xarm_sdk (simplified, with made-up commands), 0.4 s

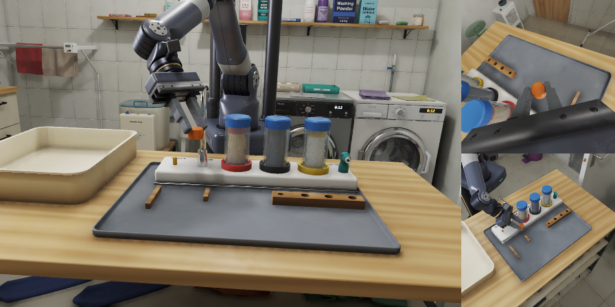R 624 -237 157, 60 34 -73, 50 -87 1, 29. Camera 1370 -334 318, -93 22 -28, 22 98 3
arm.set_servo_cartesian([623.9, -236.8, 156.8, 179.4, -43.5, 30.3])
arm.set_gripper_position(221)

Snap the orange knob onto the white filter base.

arm.set_servo_cartesian([533.8, -261.7, 147.4, 179.6, -43.3, 30.3])
arm.set_gripper_position(1)
